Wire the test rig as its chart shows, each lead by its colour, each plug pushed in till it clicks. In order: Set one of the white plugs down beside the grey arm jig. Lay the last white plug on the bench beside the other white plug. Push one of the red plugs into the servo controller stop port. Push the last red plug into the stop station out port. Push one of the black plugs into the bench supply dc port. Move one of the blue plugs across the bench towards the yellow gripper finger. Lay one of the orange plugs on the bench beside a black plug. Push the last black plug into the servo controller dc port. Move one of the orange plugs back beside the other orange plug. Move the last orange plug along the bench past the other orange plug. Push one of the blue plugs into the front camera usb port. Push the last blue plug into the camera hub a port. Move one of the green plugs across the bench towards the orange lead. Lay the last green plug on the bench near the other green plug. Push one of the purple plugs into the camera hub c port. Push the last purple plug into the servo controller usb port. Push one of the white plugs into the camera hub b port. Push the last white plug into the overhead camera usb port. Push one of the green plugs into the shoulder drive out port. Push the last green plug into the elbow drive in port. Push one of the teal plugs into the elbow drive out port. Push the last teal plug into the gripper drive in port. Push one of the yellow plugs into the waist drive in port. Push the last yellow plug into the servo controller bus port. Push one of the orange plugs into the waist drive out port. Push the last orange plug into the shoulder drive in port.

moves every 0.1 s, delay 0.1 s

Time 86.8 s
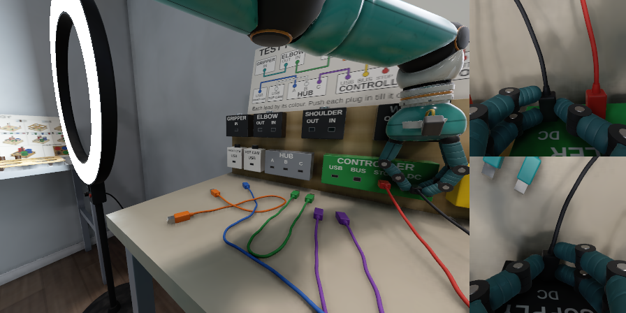C509 R620525293497599512409493542008t500488644i512514646m488513646e627457212 L582526322511599502430507571009t500514645i512486646m488489645e506467294 E522509

hold
hold
hold
Ri500479490 L500501500t500477488i500517492m500517492
R499500499t500520490i500483493m500482492 L499500499t500490496i500507497m500507497
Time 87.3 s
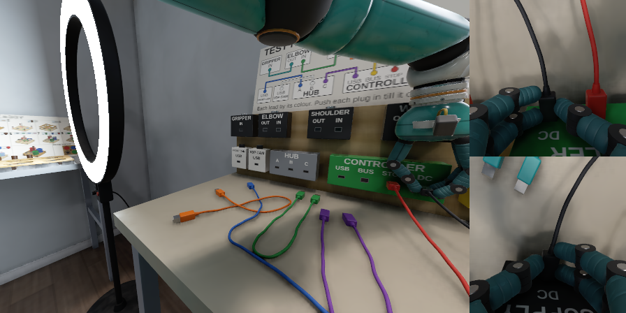C509 R621525291498599512410493543008t500488644i512514646m488513646e627457211 L583526321511599502431507572009t500514645i512486646m488489645e507467294 E523509

R495492494t500507497i500494497m500493497 L495492493t500501500i500499500m500499500
R489482488t500495501i500503500m500503500 L490482488500499500500t500502500i500498500m500499500
R480470489500501500500t500492501i500506501m500505500 L482468492500496500500t500503500i500496501m500498500
R474466495500503500500 L475463503500493500500m500496500
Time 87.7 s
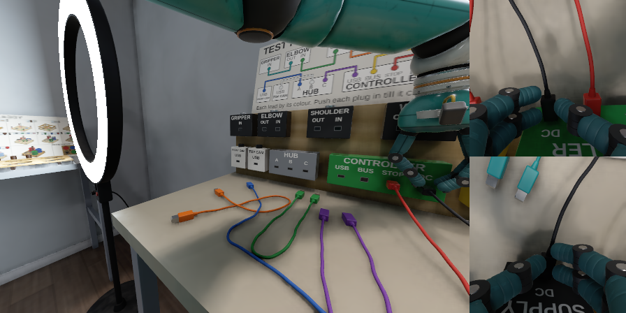C509 R618520288498599512410493543007t500488644i512512645m488512646e626455208 L580521317511599502430507571011t500515645i512485646m488488646e501462301 E523509

R464480502499505499500t500494501 L465476514500488500500t500503501m500495501e465477529
R454494505499506499500 L454494521500483501500e455484533
R448500505499507499500 L449500523499481501500t500502500i500499500e452490531
R447500505500507499500 L449500522499481501500m500498500e455492525
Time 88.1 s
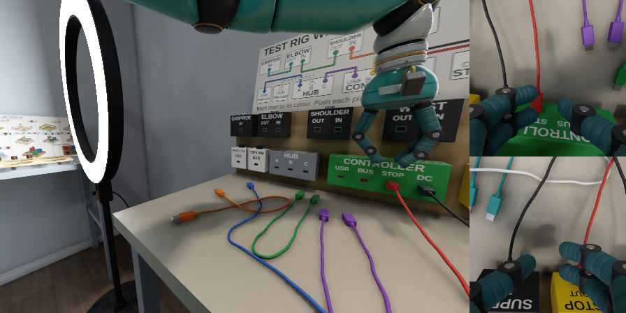C509 R601513288500599511414494550021t500480645i512519647m488518647e626452210 L563513324510599505417506555018t500518645i512483646m488483646e485453313 E523509

R448499505500507499500 L450500521500480501500t500501500e455492520
R449499505500507499500 L451500521500480501500m500499500e456493516
R449501505499507499500 L450502522500481502500e457494513
R449500505499508500500 L450500523500481502500e458494508
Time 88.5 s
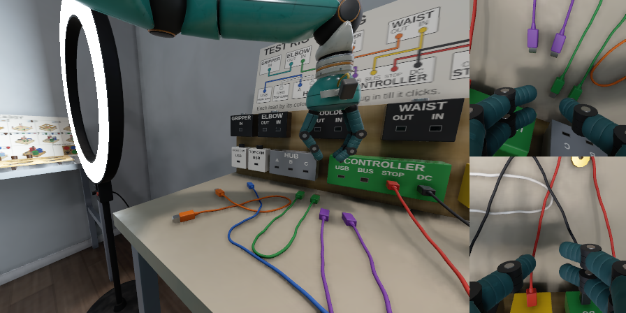C509 R581513291503599511419496558021t500480645i512519647m488518647e623452224 L544513333508599508405505531020t500519645i512482646m488482646e464449323 E523509

R448500505500508500500e480495542 L451500523500481501500e458493506
R448500505500507499500 L450500522500481501500
R448500505500507499500 L450499522500481501500
R448501505499507499500 L450502522500481502500
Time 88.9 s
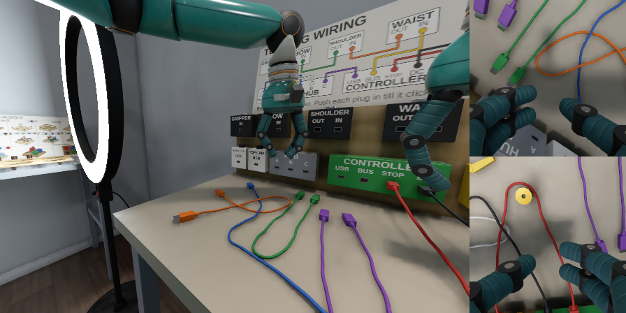C509 R555513293506599510427498568021t500480645i512519647m488518647e614451243 L519513344504599510400504499021t500520645i512482646m488482646e445447326 E523509

R449500505499507499500 L451500522500481501500
R451500505500507500500e463494536 L453500522500481501500e466498496
R460500504500506500500 L462500518500485501500e474496495
R472500502500504500500 L473499512500490501500
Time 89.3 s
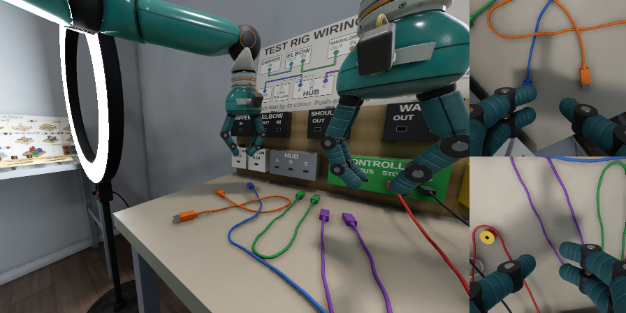C509 R533513295508599508434499575021t500480645i512519647m488518647e599449261 L498513354499599511404503471021t500520645i512482646m488482646e429447326 E523509

R486500501 L486500506500495501500
hold
hold
L501500500500500500500
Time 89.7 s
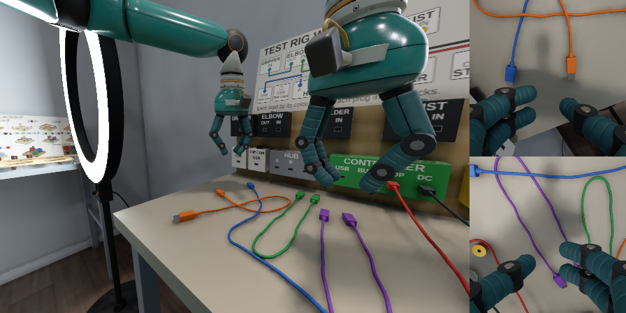C509 R527513296509599508436500577021t500480645i512519647m488518647e592448267 L492513356498599511407502464021t500520645i512482646m488482646e423446325 E523509

B499501500
B491503500
B480507500
L498498497 B474510500
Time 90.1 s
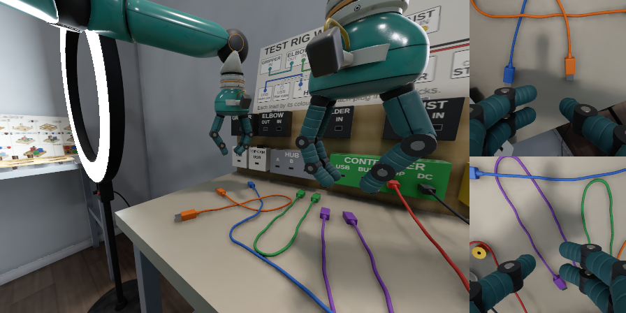C510 R528513296508599507436500577021t500480645i512519647m488518647e593448267 L492513356498599510407502464021t500520645i512482646m488482646e424446325 E523509

B478508500
hold
hold
hold
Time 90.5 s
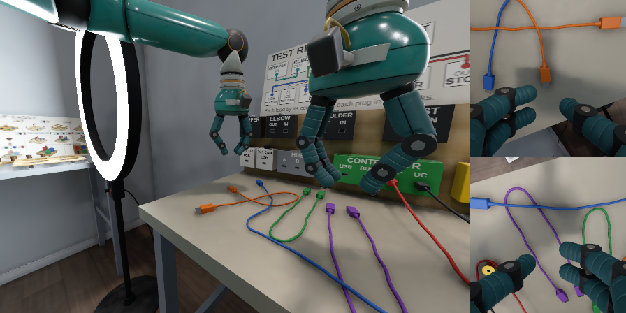C509 R528513296509599508436499577021t500480645i512519647m488518647e593449267 L493513356498599511407502464021t500520645i512482646m488482646e424446325 E523509

hold
hold
hold
hold
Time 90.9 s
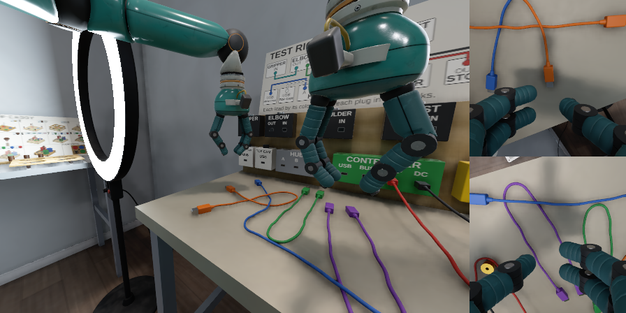C509 R528513296509599508436499577021t500480645i512519647m488518647e593449267 L492513356498599511407502464021t500520645i512482646m488482646e424446325 E523509

R501503501 L501505503
R500504500 L500509504500499500500
R499505499 L500510504
R500505499499500500500 L500509504
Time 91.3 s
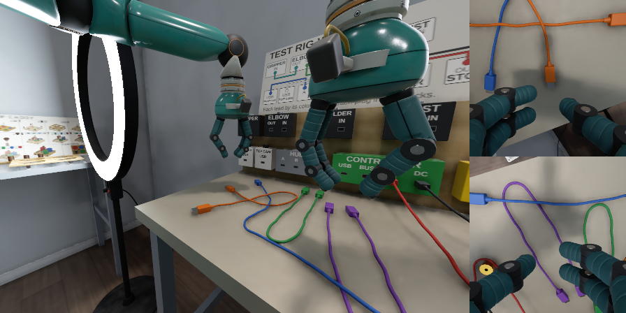C509 R528514296508599508436500577021t500480645i512519647m488518647e593449267 L493515357498599511407502464021t500520645i512482646m488482646e424447325 E523509

L500506502
hold
hold
L499511500
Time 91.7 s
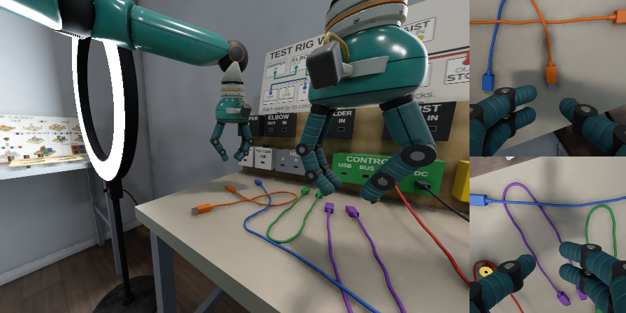C509 R528515296509599507436500577021t500480645i512519647m488518647e593450267 L493517358498599511407502464021t500520645i512482646m488482646e424448325 E523509

L499523500
L500530500
L500532500
L500532500e504510503
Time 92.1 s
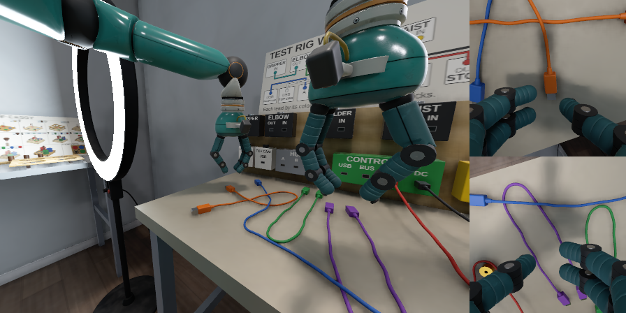C509 R528515296508599507436500577021t500480645i512519647m488518647e593450267 L492528358498599510407502464021t500520645i512482646m488482646e425452326 E523509

L500530500e505511503
L500522500e502509502
L500513500e501505501
L500506500e502503501
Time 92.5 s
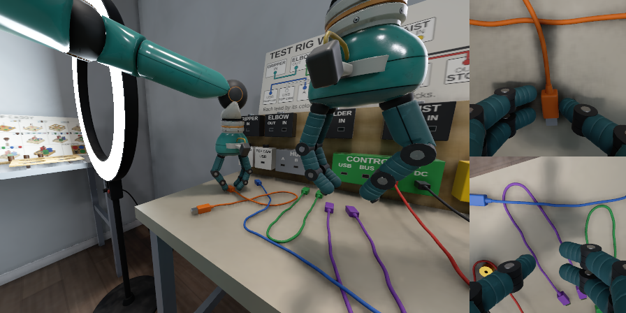C509 R528515296508599507436500577021t500480645i512519647m488518647e593450267 L492539358498599511407502464021t500520645i512482646m488482646e426457328 E523509

L500502500e499502500
hold
hold
Lt500496500i500503500m500504500
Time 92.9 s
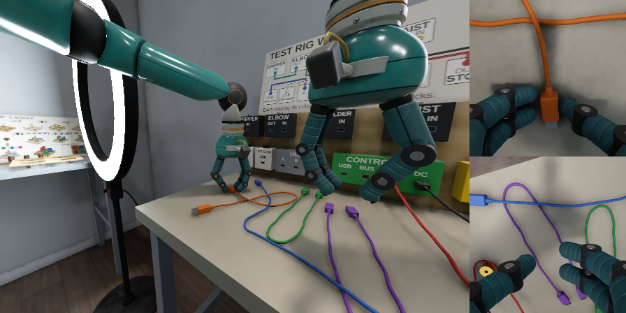C509 R528515296509599507436500577021t500480645i512519647m488518647e593450267 L492540358498599511407502464021t500520645i512482646m488482646e426458328 E523509

Li500504500
Lt500495500m500505500
Lt500495500i500504500m500505500
Lt500498500i500504500m500505500
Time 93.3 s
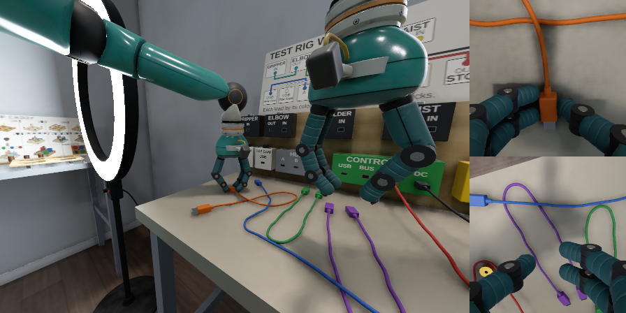C509 R528515296508599507436500577021t500480645i512519647m488518647e593450267 L492540358498599511407502464014t500517646i512484646m488486646e426458328 E523509

Lt500495498i500503499m500503499
Lt500484493i500511495m500511495
Lt500474486i500519491m500518491
L499501499t500472484i500521490m500521489
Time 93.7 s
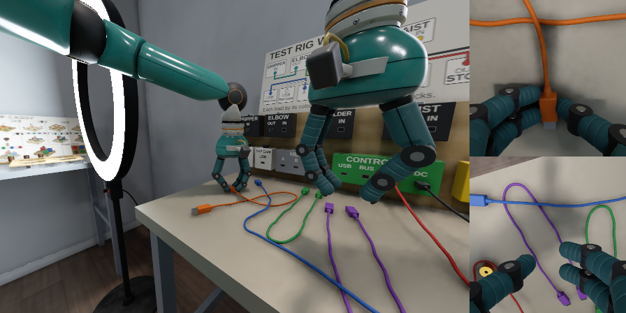C509 R528515296508599507436500577021t500480645i512519647m488518647e592450267 L492540358498599511407502464012t500515645i512486646m488488646e426458328 E523509

L498493497500497500500t500473485i500521491
L497486495500493501500
L495485493500488501500t500479490i500517493m500517493
L493490489500485501500t500482492i500515494m500514494
